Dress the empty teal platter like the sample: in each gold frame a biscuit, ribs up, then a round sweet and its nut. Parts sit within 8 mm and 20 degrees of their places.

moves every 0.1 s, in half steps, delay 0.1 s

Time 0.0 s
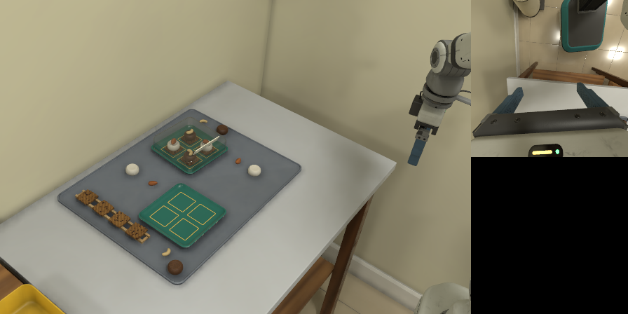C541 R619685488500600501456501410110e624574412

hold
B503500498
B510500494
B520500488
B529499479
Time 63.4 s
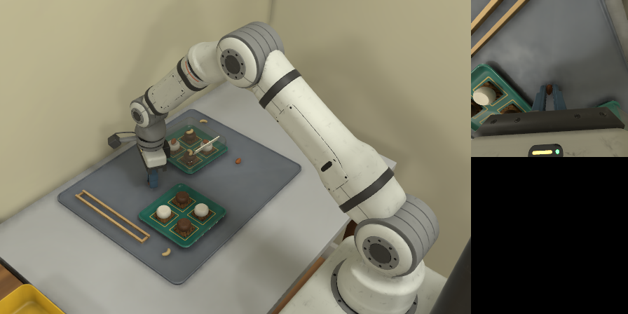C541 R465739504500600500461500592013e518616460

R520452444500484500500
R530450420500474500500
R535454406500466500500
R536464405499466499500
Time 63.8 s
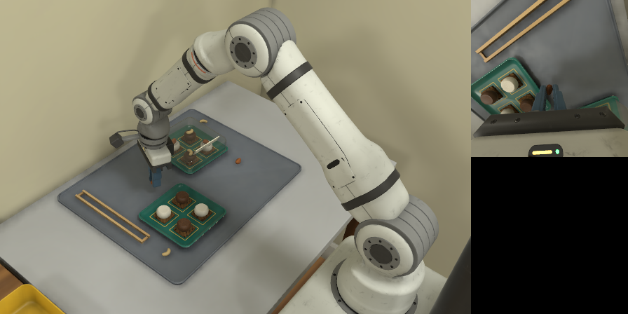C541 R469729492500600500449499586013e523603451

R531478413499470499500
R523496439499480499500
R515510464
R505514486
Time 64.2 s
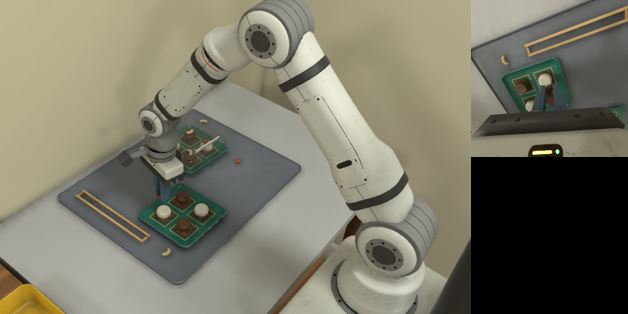C541 R475726476500600500434500575013e525596444

R501510496
R500504500500498500500
hold
hold
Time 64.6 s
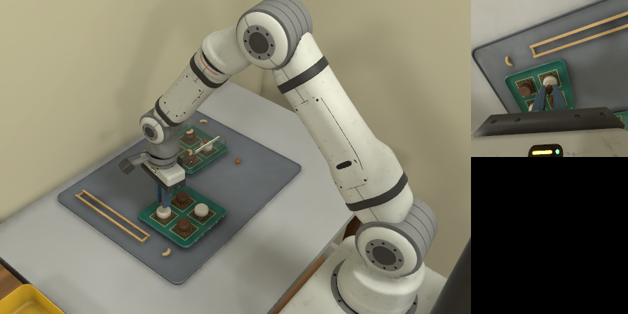C541 R475728475500600500434500575013e524597444

R500510500
R501520501
R501524501
R500522500
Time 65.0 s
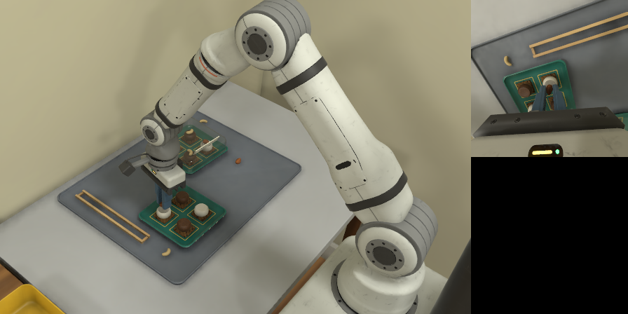C541 R475730475500600500433500575013e523599445

R500514500
R500508500500500500510
R500502500500500500509
hold
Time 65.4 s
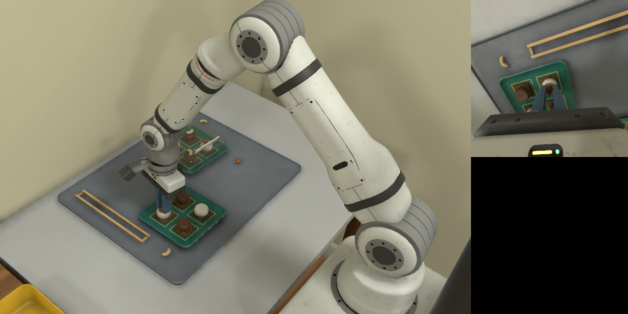C541 R475733475501600500433500575017e522600446

hold
hold
hold
R500486500
R501474496
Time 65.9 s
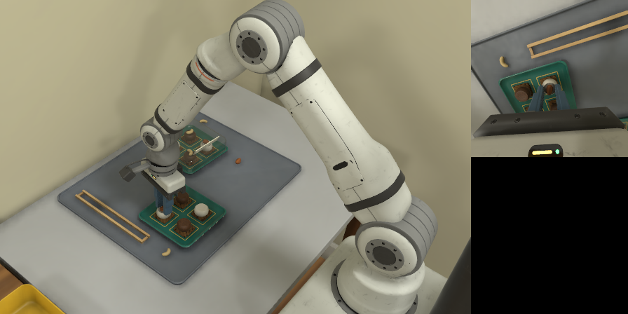C541 R475733475501600500433500575022e522600446

R505464474500494503500
R510468446500486500500
R515480418500476500500
R518494401500468500505
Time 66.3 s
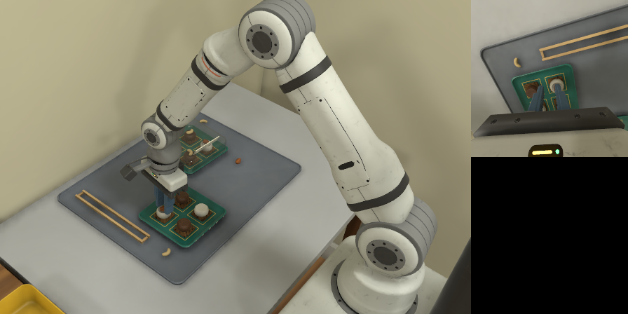C541 R477727466500600500427500568022e525594439

R518508401500468500500
R515516415500474500500
R510522446499486499500
R507524473499494499500
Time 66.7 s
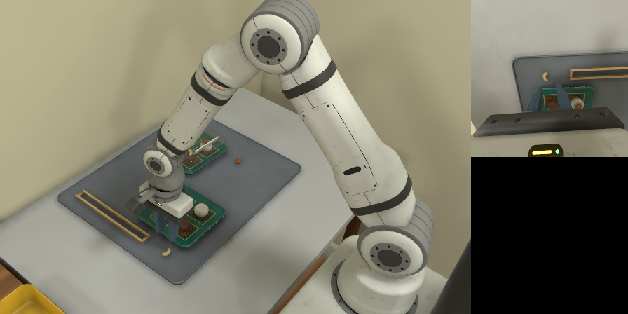C541 R480729449500600501416500554027e524591431

R503518491
R501512496
hold
hold
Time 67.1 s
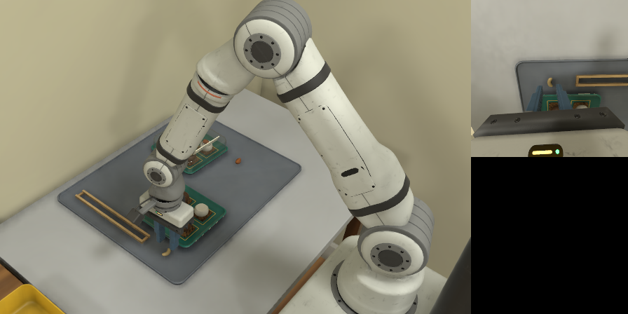C541 R480732448500600500416500554027e523593431

hold
R499514499499504501500
R497530497499508501500
R499540499
R499536499
